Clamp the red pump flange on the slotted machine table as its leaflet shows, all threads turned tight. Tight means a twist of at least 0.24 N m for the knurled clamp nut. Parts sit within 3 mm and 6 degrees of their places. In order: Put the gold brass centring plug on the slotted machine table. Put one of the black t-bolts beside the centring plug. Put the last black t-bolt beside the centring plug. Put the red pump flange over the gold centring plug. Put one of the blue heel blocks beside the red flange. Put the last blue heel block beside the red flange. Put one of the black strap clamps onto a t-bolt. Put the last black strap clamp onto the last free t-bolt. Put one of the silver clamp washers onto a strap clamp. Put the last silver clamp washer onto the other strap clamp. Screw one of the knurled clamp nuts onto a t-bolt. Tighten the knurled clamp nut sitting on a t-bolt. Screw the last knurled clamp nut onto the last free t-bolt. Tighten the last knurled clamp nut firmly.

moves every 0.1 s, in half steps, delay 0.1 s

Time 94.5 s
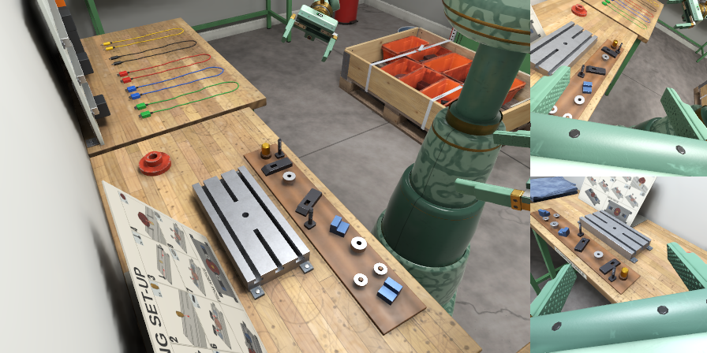C544 R528606485464529411410464525110e564523554 L582592354439538570570483570110e675551351

hold
B502499500
B506495499
B512490497
B518485495
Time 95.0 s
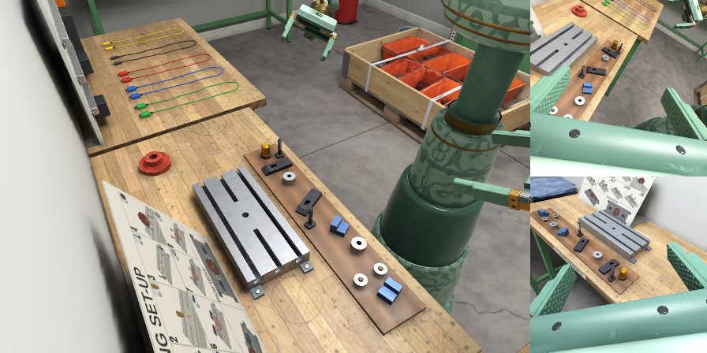C544 R526606485463529412411463525110e561523555 L579592354439537570570483569110e671551351

B524480494
B528477494
B531474493
B532473493
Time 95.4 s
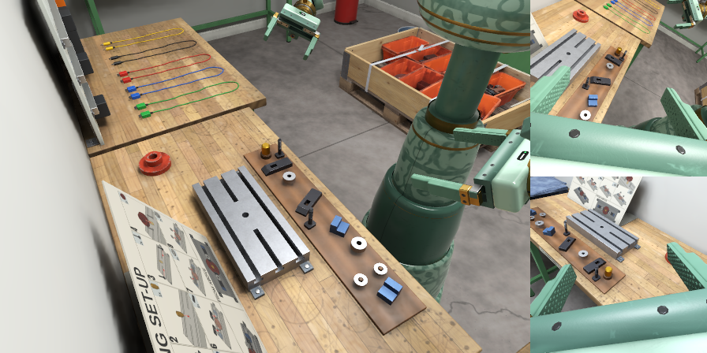C544 R513606489462529412411464527110e553523557 L565592357441538571571483568110e660551352

B533473492
B532474493
B530475493
B526478494
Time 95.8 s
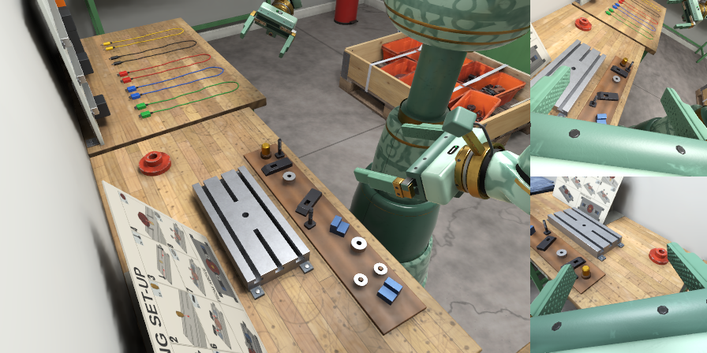C544 R497606494460529413411464528110e538523561 L545592361442538572573483567110e641551354

B522482495
B517486496
B511491497
hold
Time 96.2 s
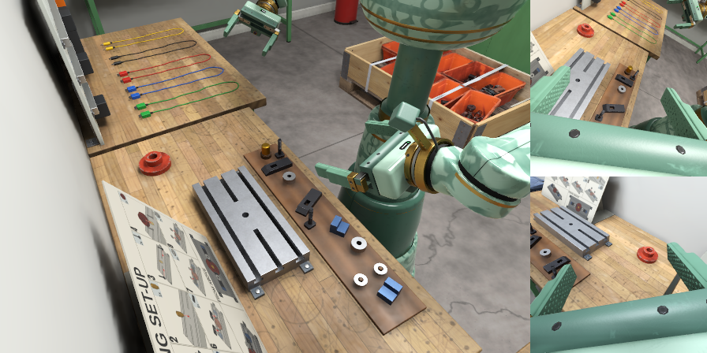C544 R486606497459529413412464530110e527523565 L533592363443538573574483566110e627551355

hold
hold
hold
hold
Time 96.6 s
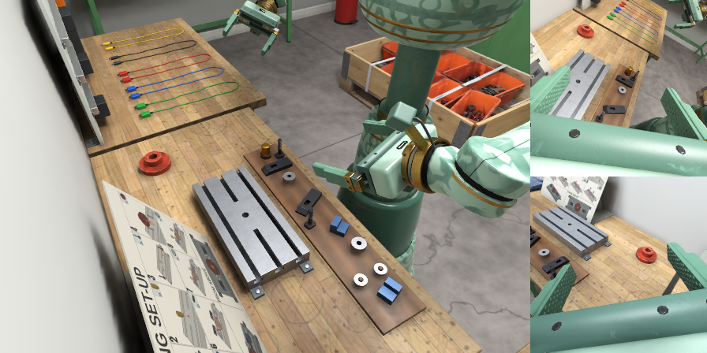C544 R486606497459529413412463530110e526523565 L533592363443537573574483566110e625551356

hold
hold
hold
hold
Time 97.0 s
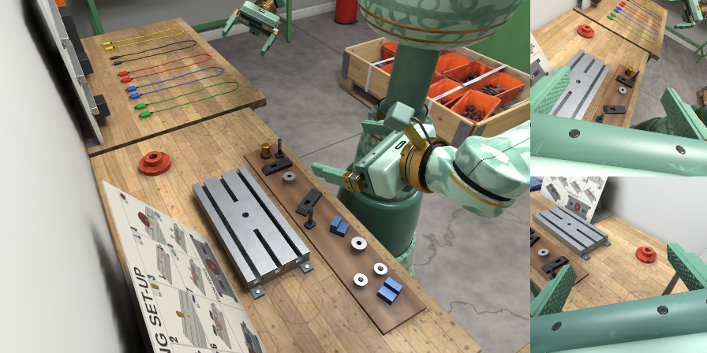C544 R486606498459529413412464530110e526523565 L532592363443538573574483566110e625551356

hold
R500498500 L500498500
Re498500504 Le503504497
hold
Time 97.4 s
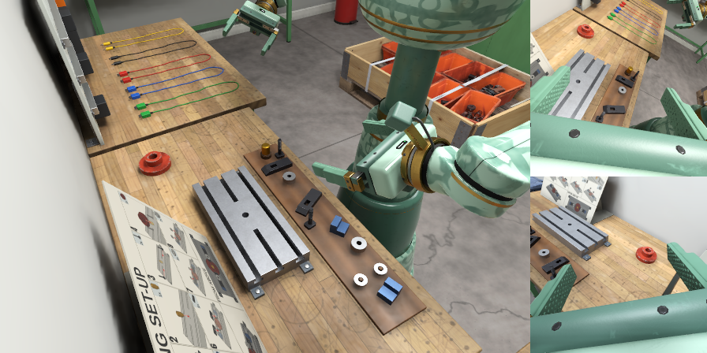C544 R486606497459529413412464530110e526523565 L533591363443538573574483566110e625551356

Re497502507 Le506512496
R500498500e496500509 Le507514494
Re494502508 Le508518492
Re494500508 Le508518492
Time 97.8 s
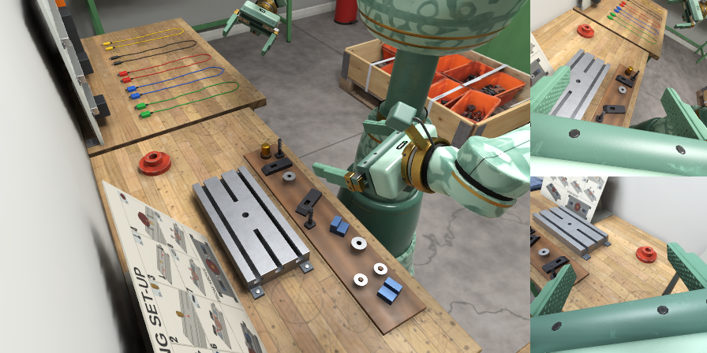C544 R486606498459529414412463530110e526523566 L533591363443538573574483566110e626553355

Re493502510 Le508520492
Re493502510 L500498500e508522491
Re492500509 Le509522489
Re492500509 Le509524489
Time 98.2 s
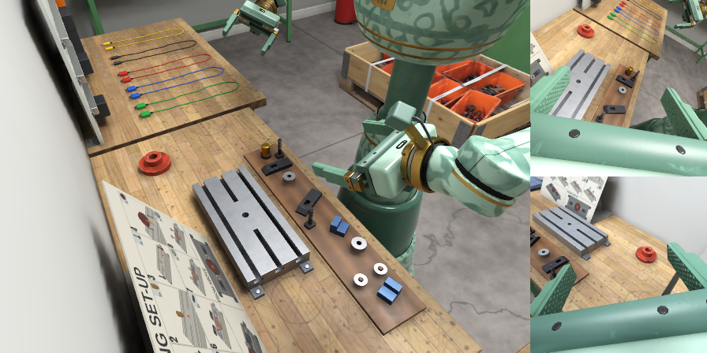C544 R486606498459529414412464530110e525523568 L533591363443538573574483566110e628557353

R500498500e490500509 Le510526487
Re488500508 Le510528487
Re488500508 Le508530486
Re487500505 L500498500e509530484
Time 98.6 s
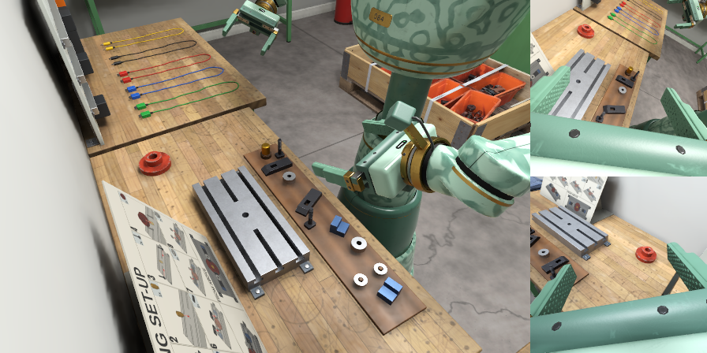C544 R486606498459529414412464530110e522523570 L533591363443538573573483566110e631564350

Re486500503 Le507530483
Re486498503 Le507528483
Re487498501 Le506528485
Re486498498 Le505528485
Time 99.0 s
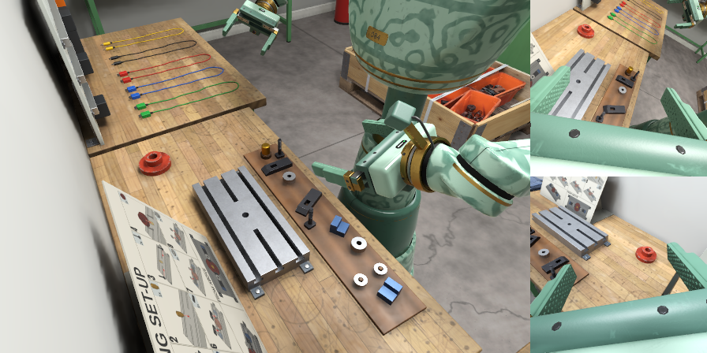C544 R486606498459529414412464530110e520523571 L533591363443538573574483566110e632569347

Re485498495 Le505528485
Re485498494 Le505528485
R501498498e485498494 Le503526484
Re488496493 Le503526484
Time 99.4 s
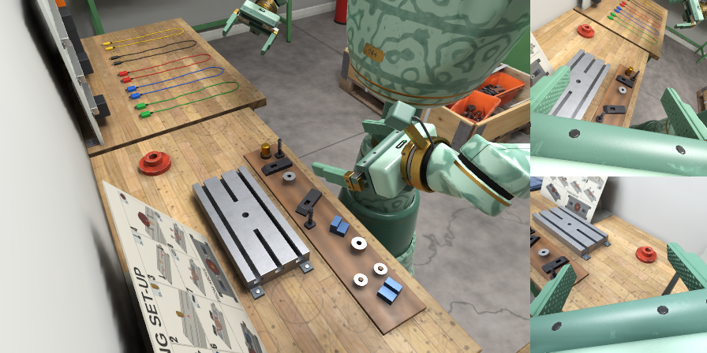C544 R486606498459529414412464530110e516522570 L533591363443538573574483566110e633574344

Re487498490 L500498500e503526484
Re488498488 Le501526483
R500500500e488496486 Le501526483
Re489496484 Le500526485
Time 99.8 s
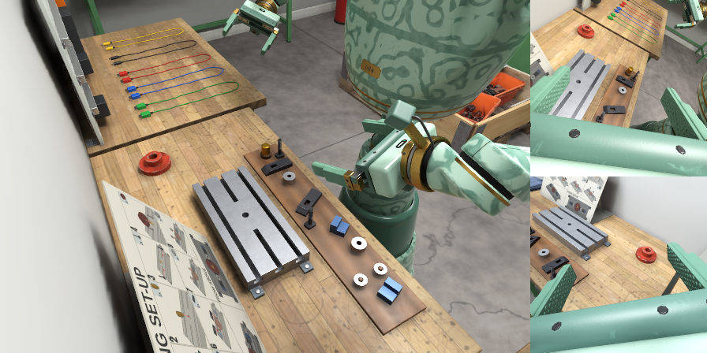C544 R486606498459529414412464530110e514521568 L533591363443538573573483566110e633580340

Re491498485 Le500526485
Re494498484 Le498524484
Re495498482 Le498524484
Re495498481 Le498524484
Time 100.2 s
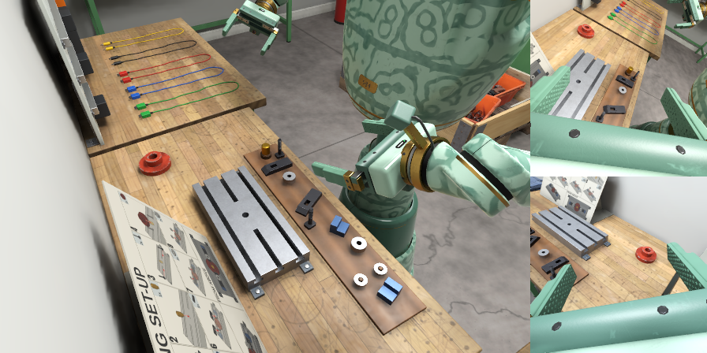C544 R486606498459529414412464530110e512520565 L533591363443538573574483566110e633585337

Re495498481 L500500500e498524484
Re496498479 Le496524485
Re499498482 Le497520488
Re500500485 Le498518490
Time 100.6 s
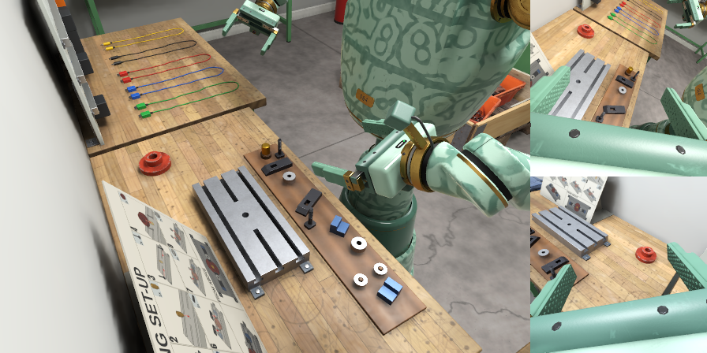C544 R486606498459529414412464530110e511519561 L533591363443538573574483566110e633590334

R500500500e501500487 Le498514490
Re500502489 Le497512492
Re500502491 Le499510493
R500502500e501502492 Le498508495
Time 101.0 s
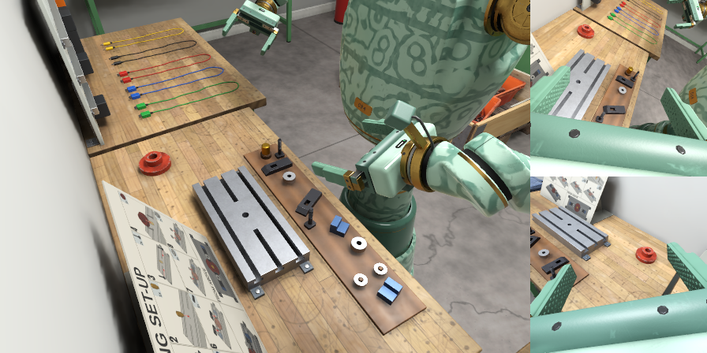C544 R486606498459529414412464530110e511519558 L533591363443538573574483566110e632593332

Re501504494 L501502503
hold
hold
hold
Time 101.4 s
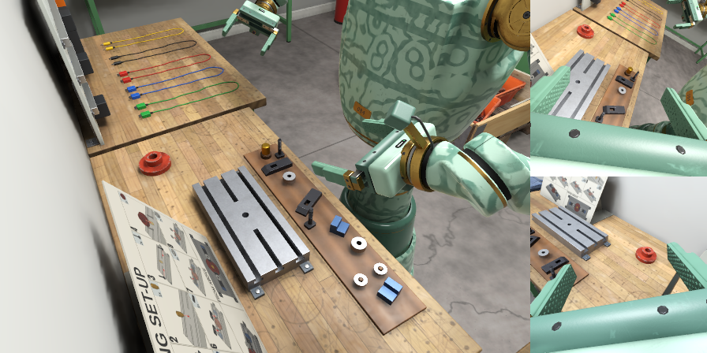C544 R486606498459529414412464530110e511519556 L533591364443538573574483566110e632594331

hold
R500500500 E502499
E513492
E529483
L500500500 E537478
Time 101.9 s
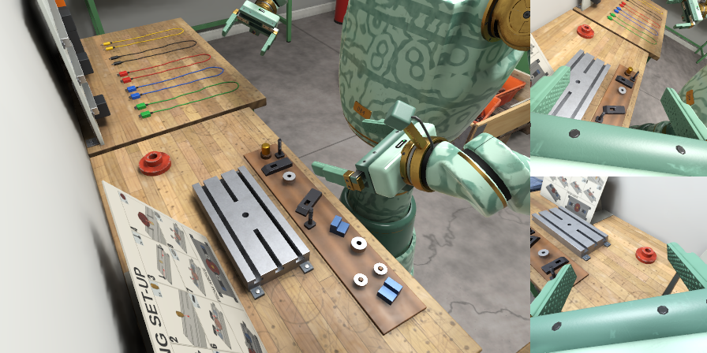C544 R486606498459529414412464530110e511519556 L533592363443538573574483566110e632594331

E530482
hold
hold
hold
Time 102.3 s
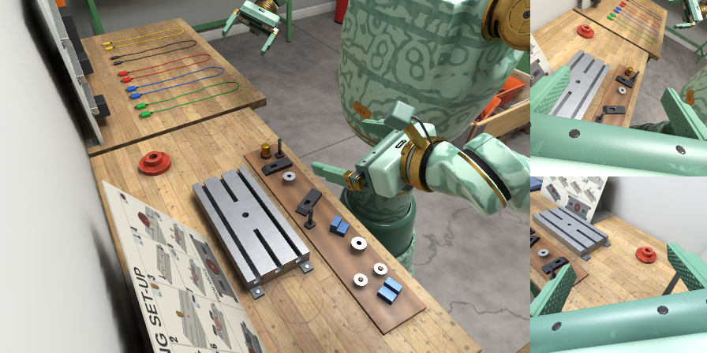C544 R486606498459529414412464530110e511519556 L533592363443538573574483566110e632594331

hold
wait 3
R501502498501498503500
R504506498505496508500
R507512497509494512500
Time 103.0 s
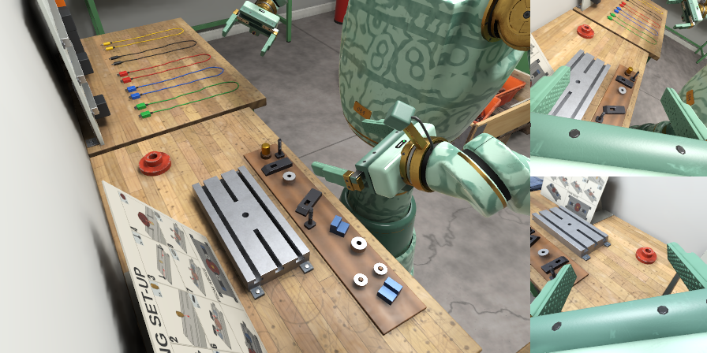C544 R486607497459529413412461528110e511519557 L533592363443538573574483566110e632594331

R509520494514490518500e511514516
R512526489520484524500e515522521
R517532484523480531500e516528527
R519540481528474538500e514534527
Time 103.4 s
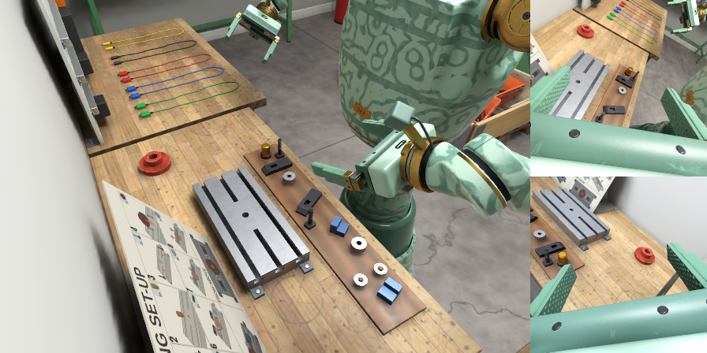C544 R488611495462533413417447516110e513522559 L533592363443538573574483566110e632594331

R522546476531468545500e514544530
R522550472533464549500e514548530
R527554465536458553500e513556529
R528556459537450558500e509562524
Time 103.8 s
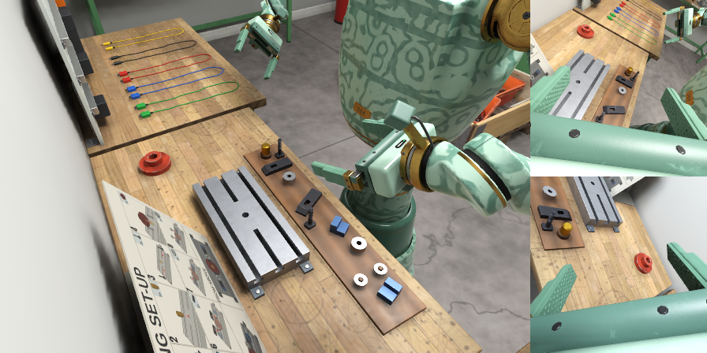C544 R493622489471542414444420479110e517534567 L533592363443538573574483566110e632594331

R530556452538442564500e505568519
R530556448538436568500e500574514
R530554444537428573500
R529552442535420576500
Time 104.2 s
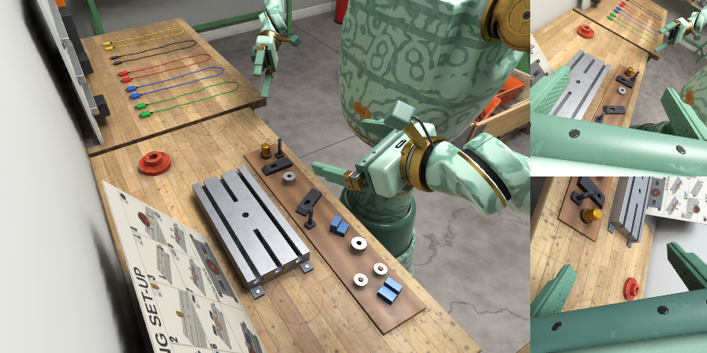C544 R499633479484552416495415448110e517545570 L533591363443538573574483566110e632594331

R527546441536414579500
R521540443534408582500
R516534444531402583500e465574469
R514528447528394583500e457566459
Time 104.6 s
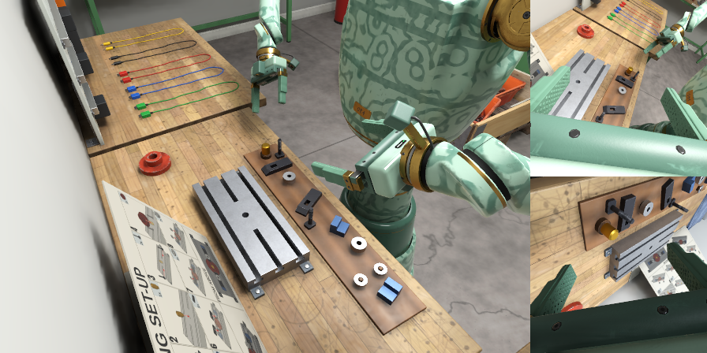C544 R504642467500567426572448453110e513562568 L533592363443538573574483566110e632594331

R505520451527390585500e450556448
R499512457528388583500e449548442
R491504461528388581500e447540434
R489496465528390576500e446530431
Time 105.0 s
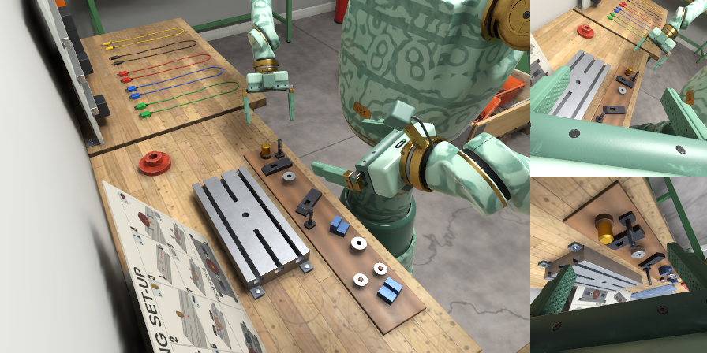C544 R504646456506584446594514532110e500576554 L533592363443538573574483566110e632594331

R492490471529394570500e448522428
R496486476529400563500e453514428
R499484483530406554500e456506430
R500480488529414548500e459496433
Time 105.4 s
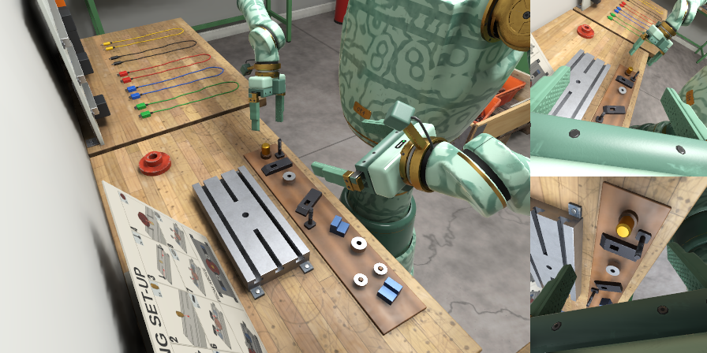C544 R503644451498593463544534583110e492579543 L533592363443538573574483566110e632594331

R497478493529422544500e465494436
R494476494527430540500
R492476495525438536500
R492476495520448532500
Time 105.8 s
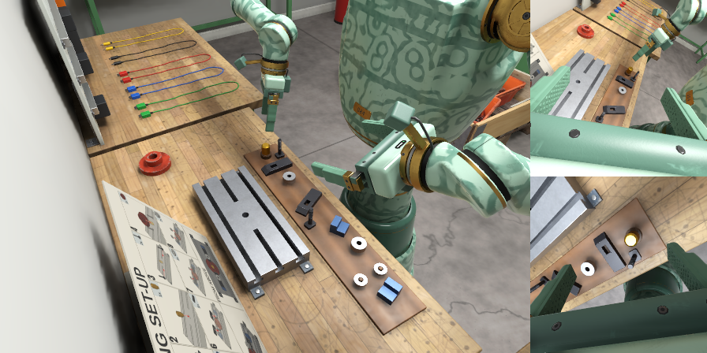C544 R502639450484596478483520597110e485578530 L533592363443538573574483566110e632594331

R492478495517458525500
R492484497514468518500
R492488497510478514500
R497494498505490508500
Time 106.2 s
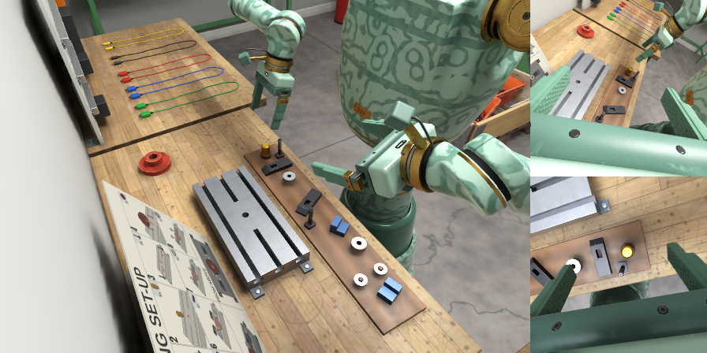C544 R500635449473595483454503589110e482575522 L533592363443538573574483566110e632594331

R500496500
R502498501500500500500
hold
R500500500
R500506500500500500466
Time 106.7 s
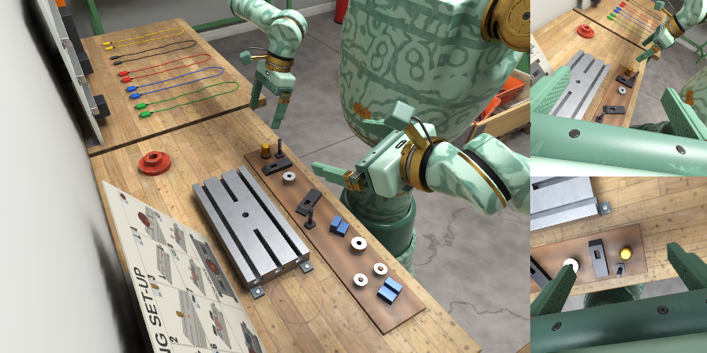C544 R500634449471594483451501587110e481575521 L533592363443538573574483566110e632594331

R501520503
R502538504500500500460
R501554503500500500466
R502568504500500500500
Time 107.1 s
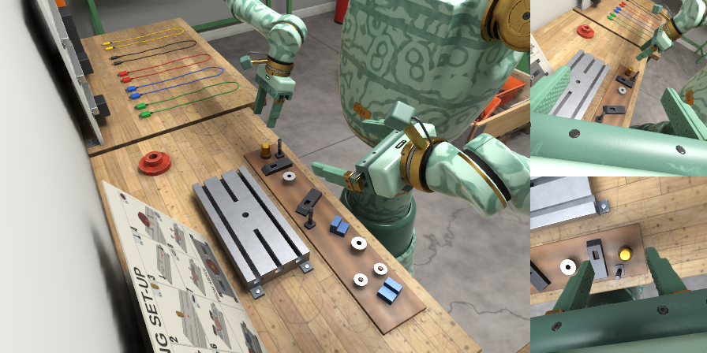C544 R500639449471594483452501587062e482577521 L533592363443538573574483566110e632594331

R501574506
R501574506
R502570504499500502500
R502562504
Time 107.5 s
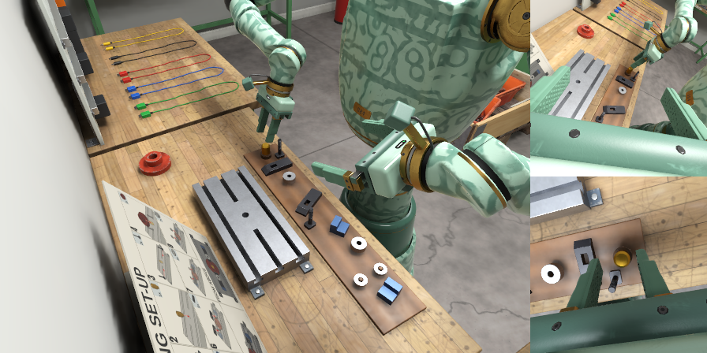C544 R500655449471594484452501588042e486587522 L533592363443538573574483566110e632594331

R501548503499502502497
R497530501
R498514499500500500500
hold
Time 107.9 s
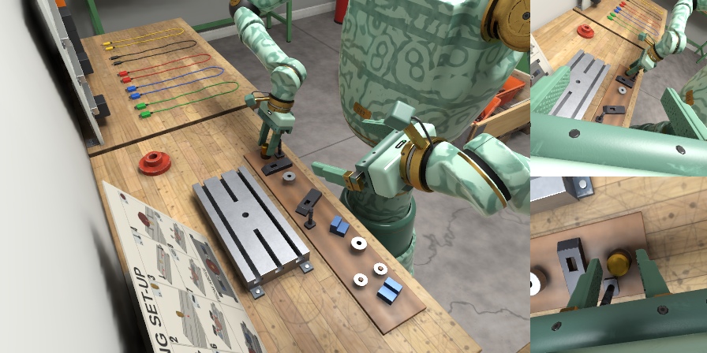C544 R500664450470594483452500588042e488591522 L533592363443538573574483566110e632594331

hold
R502498501500500500461
hold
hold
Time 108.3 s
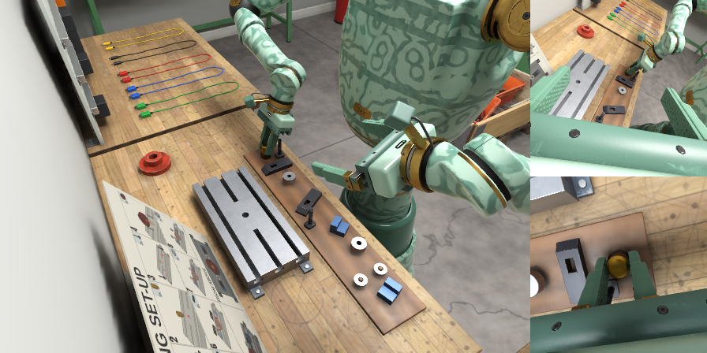C544 R500665450471594483452500588023e488591521 L533592363443538573574483566110e632594331

hold
hold
R500486500
R500468500
R500446500
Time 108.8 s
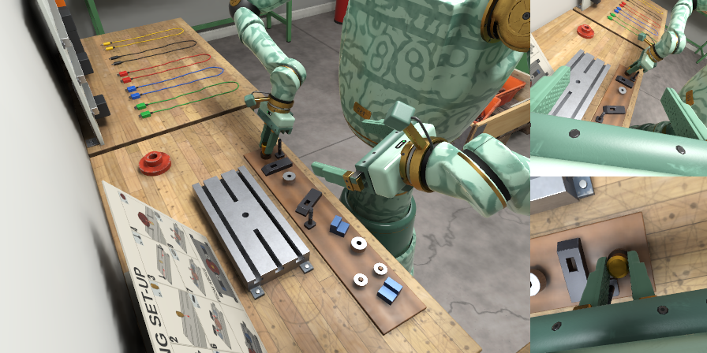C544 R500662450471594483452501588023e487590522 L533592363443538573574483566110e632594331

R500432500
R498424485500496500500
R493428463500490500500
R488446432500484500500
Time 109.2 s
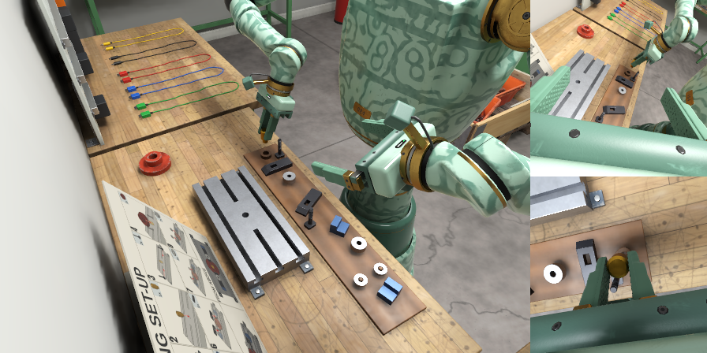C544 R500649448471594482450501587023e485585522 L533592364443538573574483566110e632594331

R481468406500478500500
R479484390500472500500
R479488386500470500500
R481494387499472502500
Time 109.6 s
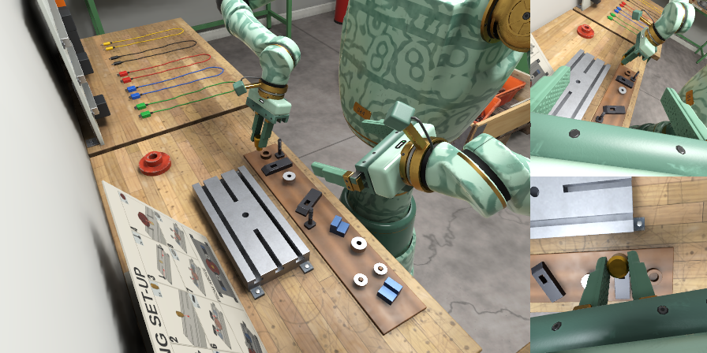C544 R495643425475594478434500575023e481581503 L532592363443538573574483566110e632594331

R480498389497472501500
R480504389497472501500
R480506389497472501500
R479514393499472502500
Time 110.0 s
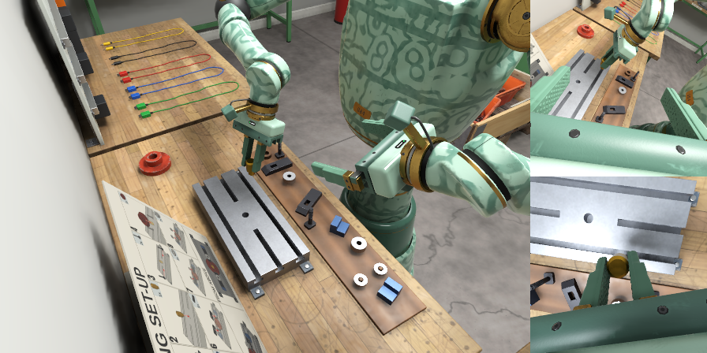C544 R491643402480594474421500561023e483582486 L533592363443538573574483566110e632594331

R482522400499474502500
R487532431497482501500
R494542468497492501500
R497538493
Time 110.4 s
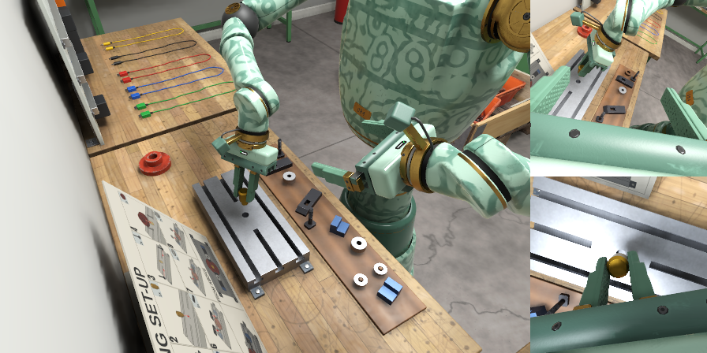C544 R489648387483594471414500550023e487584474 L533592363443538573574483566110e632594331

R501526503
R499512502
hold
hold
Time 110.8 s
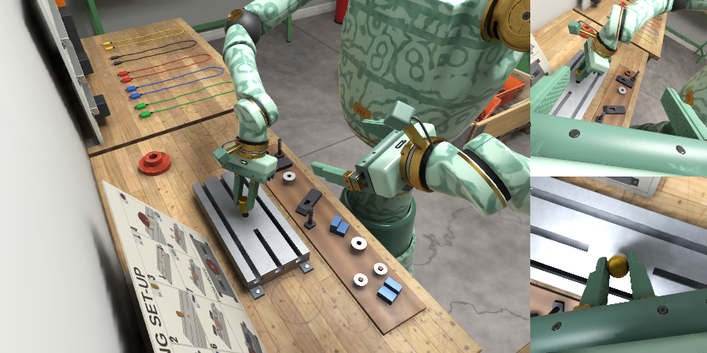C544 R488653387483594470413500550023e489587474 L533592363443538573574483566110e632594331

R502498501
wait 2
R502506501
R502514501
R502516501
